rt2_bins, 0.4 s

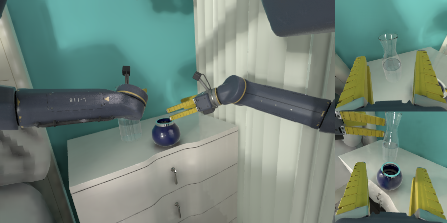R 586 230 153, 38 87 -31, 92 -40 0, 110. L 585 416 219, 94 31 -12, 31 -95 0, 110. Camera -109 201 359, 95 9 -29, 6 -99 -10

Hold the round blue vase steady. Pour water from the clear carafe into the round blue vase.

0 134 141 121 128 128 128 0 148 136 125 129 124 128 0
